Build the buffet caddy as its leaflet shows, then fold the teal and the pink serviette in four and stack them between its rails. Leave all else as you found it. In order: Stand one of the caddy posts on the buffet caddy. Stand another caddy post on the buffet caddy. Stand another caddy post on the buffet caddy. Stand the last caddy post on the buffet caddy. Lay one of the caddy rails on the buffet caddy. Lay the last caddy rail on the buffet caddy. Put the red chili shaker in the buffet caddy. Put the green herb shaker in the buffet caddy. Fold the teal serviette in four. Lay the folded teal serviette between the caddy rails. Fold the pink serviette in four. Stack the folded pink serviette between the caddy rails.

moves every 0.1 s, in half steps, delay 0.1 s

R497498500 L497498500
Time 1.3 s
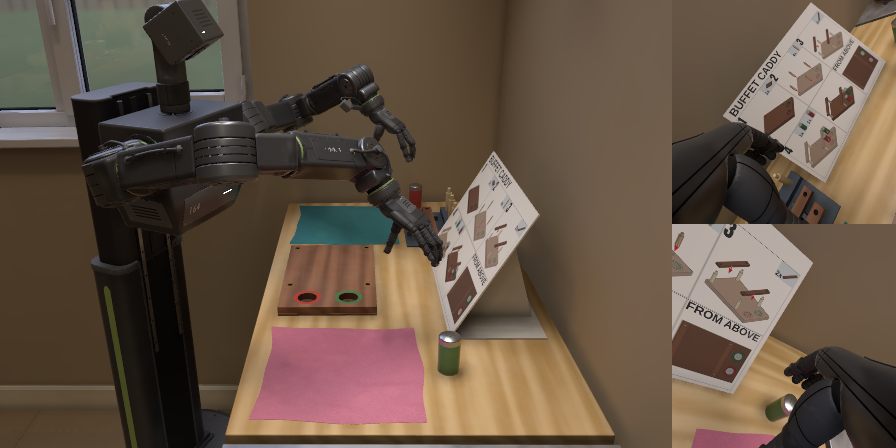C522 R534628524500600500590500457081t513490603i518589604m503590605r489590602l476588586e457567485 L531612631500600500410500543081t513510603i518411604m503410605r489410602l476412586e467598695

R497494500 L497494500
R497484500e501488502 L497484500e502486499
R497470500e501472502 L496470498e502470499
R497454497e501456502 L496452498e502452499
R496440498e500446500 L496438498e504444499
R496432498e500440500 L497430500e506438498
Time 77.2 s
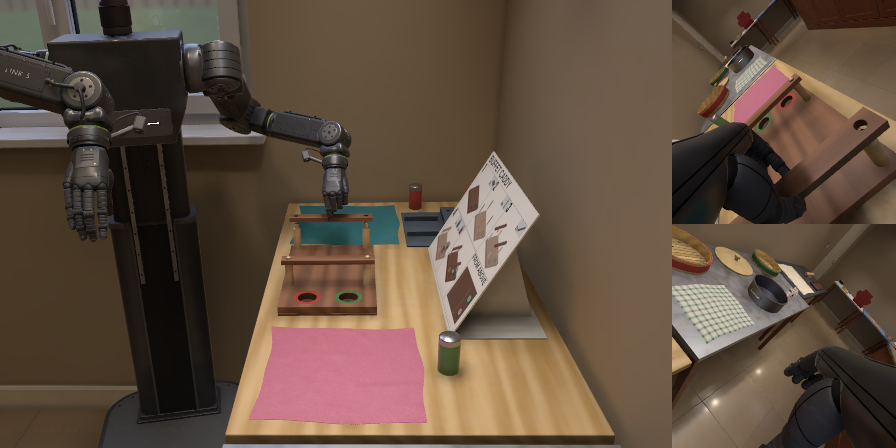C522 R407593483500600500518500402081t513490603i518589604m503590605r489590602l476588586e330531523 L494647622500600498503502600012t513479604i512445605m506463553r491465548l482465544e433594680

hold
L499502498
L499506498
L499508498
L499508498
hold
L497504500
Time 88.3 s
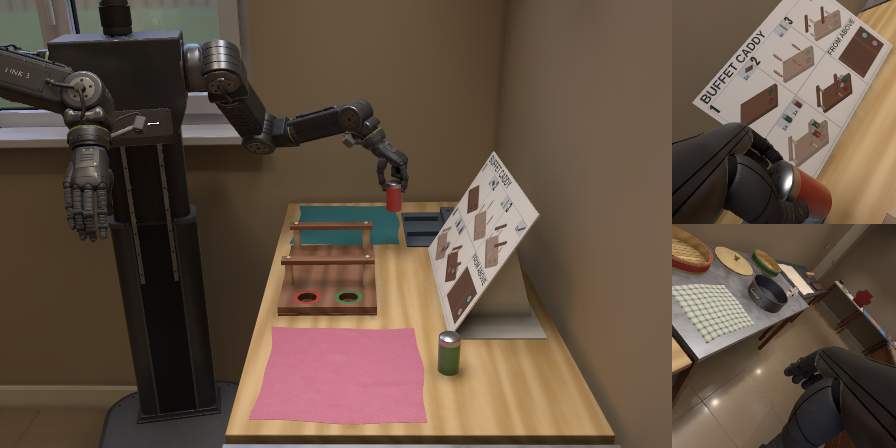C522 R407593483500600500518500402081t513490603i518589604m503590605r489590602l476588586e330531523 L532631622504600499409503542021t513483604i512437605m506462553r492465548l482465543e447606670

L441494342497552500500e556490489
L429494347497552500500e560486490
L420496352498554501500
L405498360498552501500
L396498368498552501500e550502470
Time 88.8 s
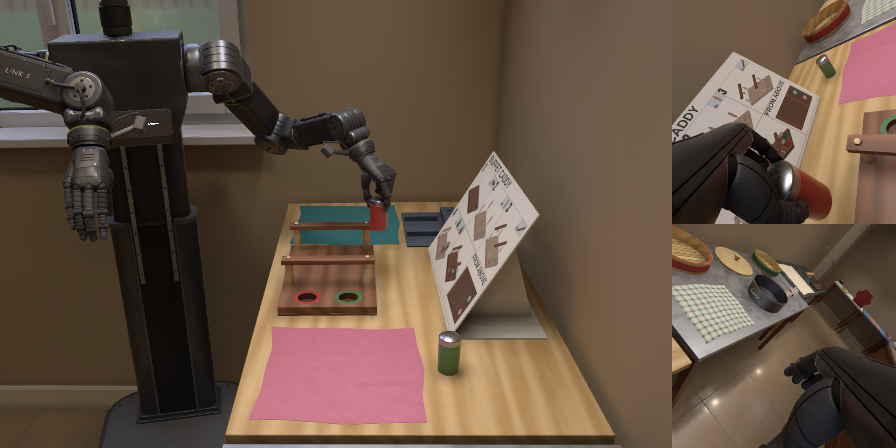C522 R407593483500600500518500402081t513490603i518589604m503590605r489590602l476588586e330531523 L520630591503600498430503571021t513483604i512437605m506462553r492465548l482465543e457605667

L383498377497552500500e557486477
L374498387497552500500e557484477
L363500399498552501500
L360504412498552501500
L375518428498550501500
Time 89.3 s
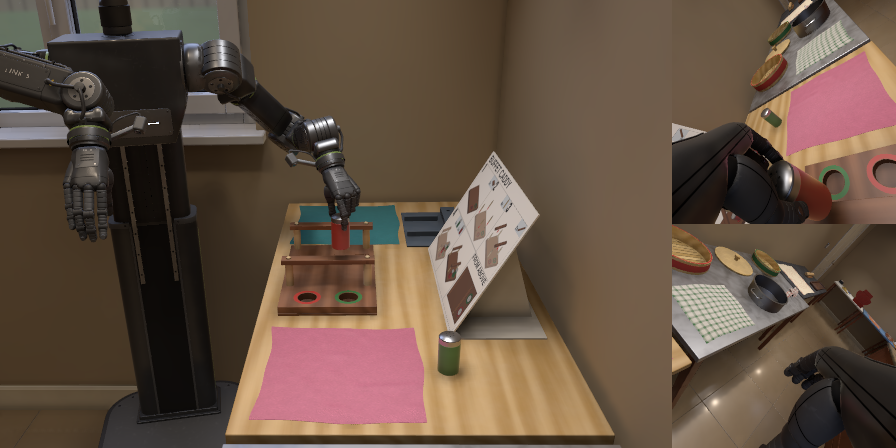C522 R407593483500600500518500402081t513490603i518589604m503590605r489590602l476588586e330531523 L496630568502600497458503591021t513483604i512437605m506462553r492465548l482465543e468604662

L398534443498546501500
L433560465498542501500
L464580483498538501500
L486586496498532501500
L496580501498526501500
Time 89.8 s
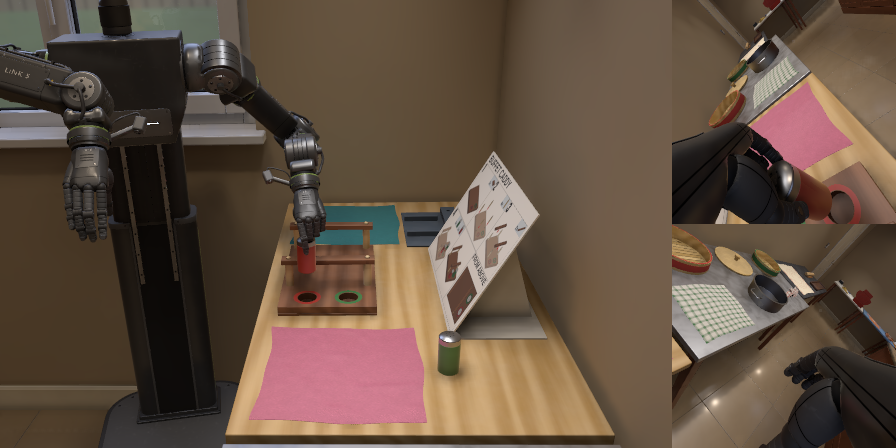C522 R407593483500600500518500402081t513490603i518589604m503590605r489590602l476588586e330531523 L481641558501600497487503599021t513483604i512437605m506462553r492465548l482465543e472605657

L498564501498518501500
L498548501
L498530501500506500500
hold
hold
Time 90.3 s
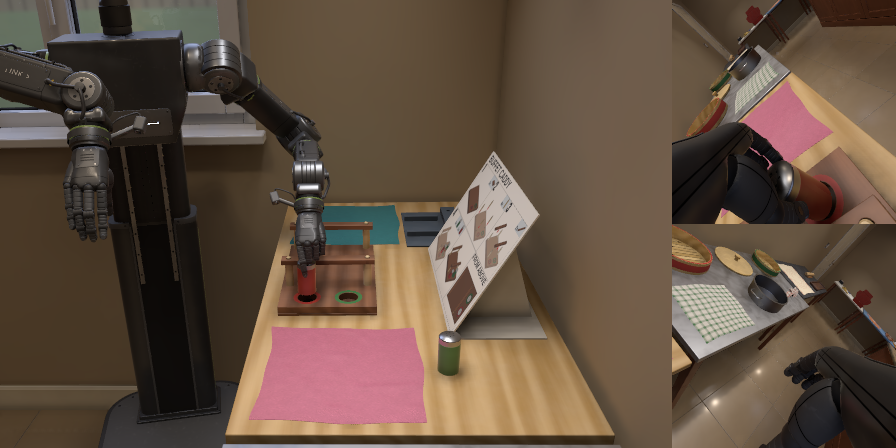C522 R407593483500600500518500402081t513490603i518589604m503590605r489590602l476588586e330531523 L480652558500600496498504600021t513483604i512437605m506462553r492465548l482465543e473604657

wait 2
L497498500
L498500494
L496502493
L498506494
L497506500
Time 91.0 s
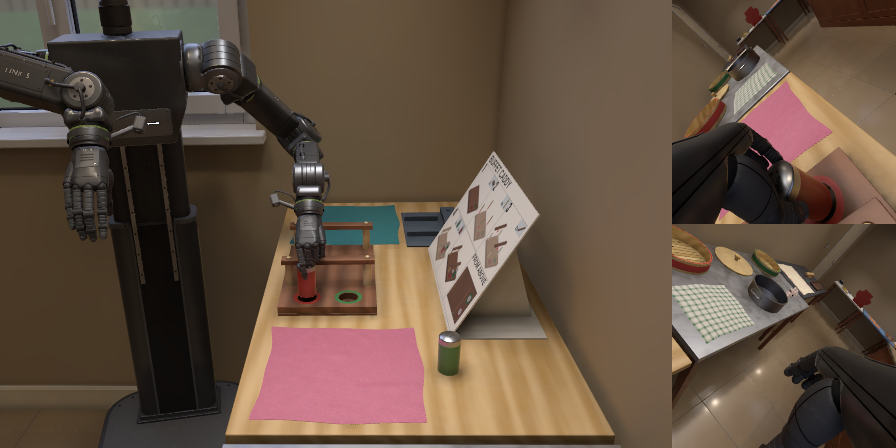C522 R407593483500600500518500402081t513490603i518589604m503590605r489590602l476588586e330531523 L480653557500600496498504600021t513483604i512437605m506462553r492465548l482465543e473604656

L498506501
L497506503
hold
L498504501
L498504501
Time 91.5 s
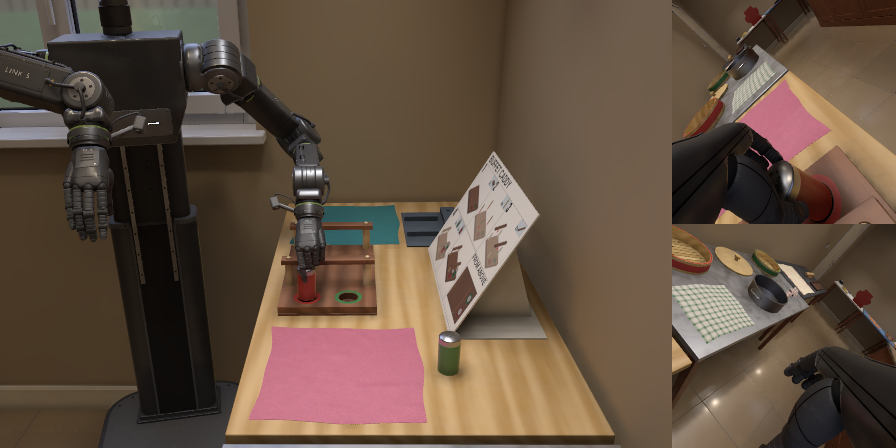C522 R407593483500600500518500402081t513490603i518589604m503590605r489590602l476588586e330531523 L480654557500600497498503600021t513483604i512437605m506462553r492465548l482465543e473605656

L498506501
L498506501
L498508501
L498510501
L497512503
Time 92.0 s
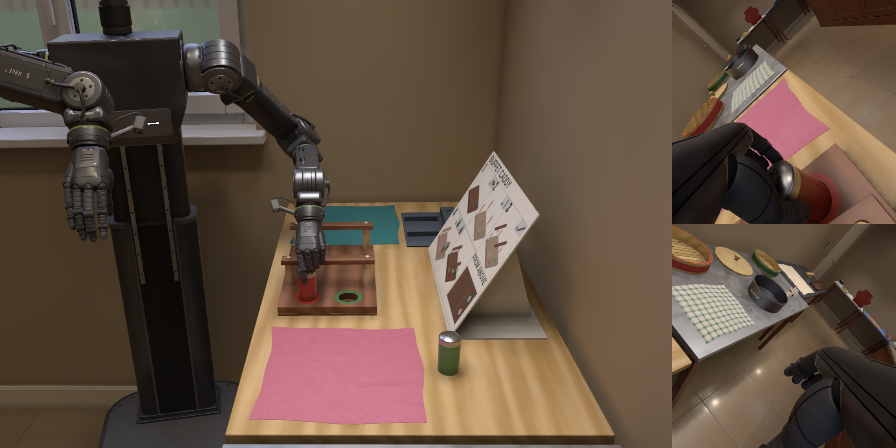C522 R407593483500600500518500402081t513490603i518589604m503590605r489590602l476588586e330531523 L480656557500600496498504600021t513483604i512437605m506462553r492465548l482465543e473605656

L497514503
L497514503
L498514501
L498510501
L498496501t500485497r499499499
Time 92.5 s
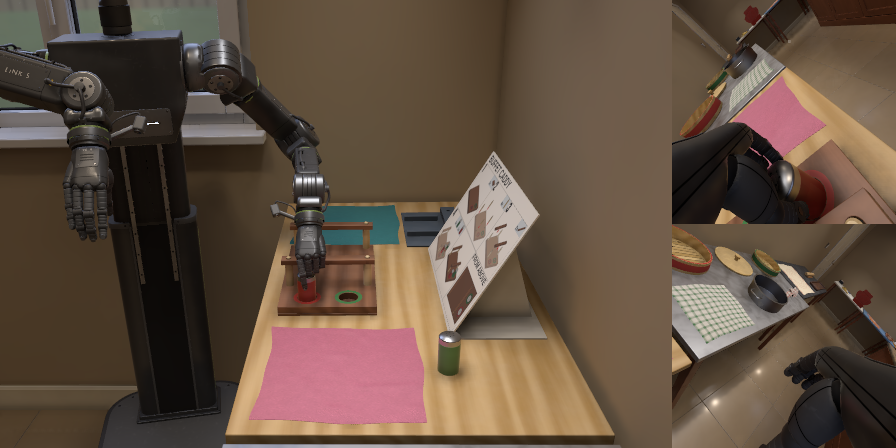C522 R407593483500600500518500402081t513490603i518589604m503590605r489590602l476588586e330531523 L480659557500600496498504600021t513483604i512437605m506462553r492465548l482465543e472606655

L498496501
hold
hold
hold
hold
Lt500488498i501512498
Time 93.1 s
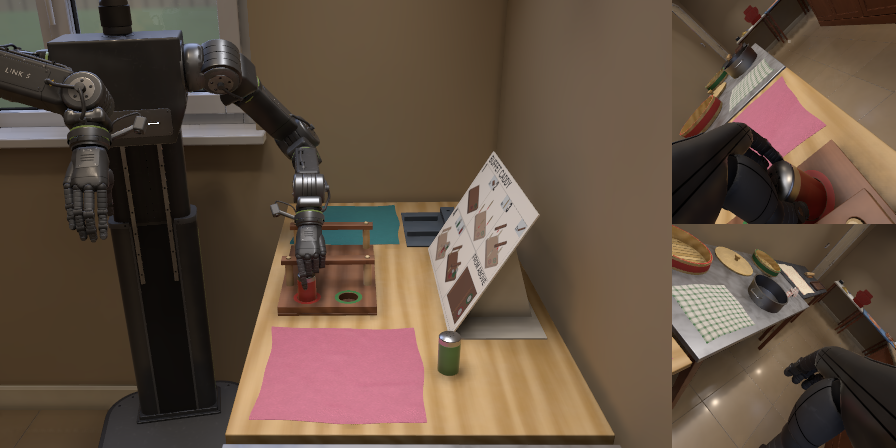C522 R407593483500600500518500402081t513490603i518589604m503590605r489590602l476588586e330531523 L480659557500600496498504600021t512484604i512437605m506462553r491464547l482465543e472606655

Lt500496500i500504500
Lt500501500i500499500
Lt500501500i500499500
Lt500502500i500498500
Lt500502500i500498500
Lt500506500i500495500m500500501r500501501l500500501
Lt500506500i500494500m500501504l500501503
Lm500500505r500502505
Lm500500505r500501503l501502505
